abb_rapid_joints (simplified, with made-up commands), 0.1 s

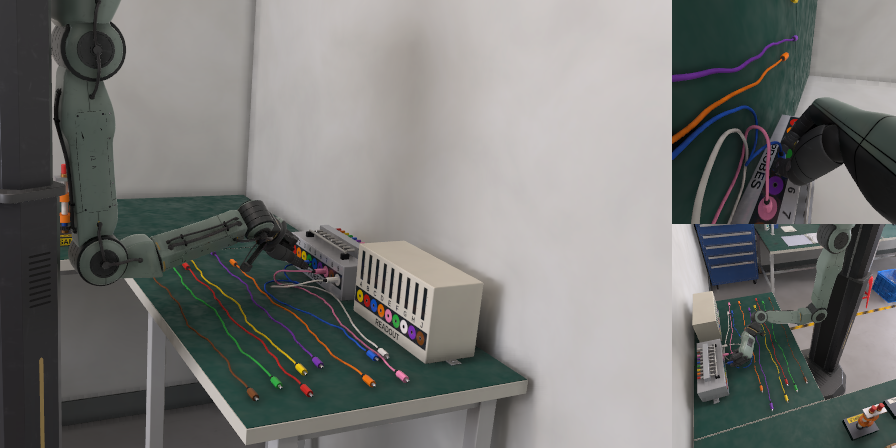R joints 25 -3 108 42 -58 -113, 617 -122 51, 72 -38 -59, 46 89 0, 0, tips 19 43 148, 22 70 150, 8 54 76, -14 52 67. Torso joints 640. Base. Camera -918 -1265 663, 80 54 -26, 58 -81 8
MoveAbsJ [24.7,-2.5,108.2,41.9,-58.2,-113.2], v10, fine, tool0;
g_MoveTo 0.0;
Set_thumb [19.2,42.9,148.0];
Set_index [21.7,69.8,149.9];
Set_middle [8.1,54.1,75.8];
Set_ring [-13.5,51.9,67.4];
Set_torso [639.5];
Set_base [0.0,0.0,0.0];

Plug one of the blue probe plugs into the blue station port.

Set_thumb [20.3,49.6,146.0];
Set_index [22.6,63.4,147.9];
Set_middle [8.0,54.2,75.8];
Set_ring [-13.5,51.9,67.3];
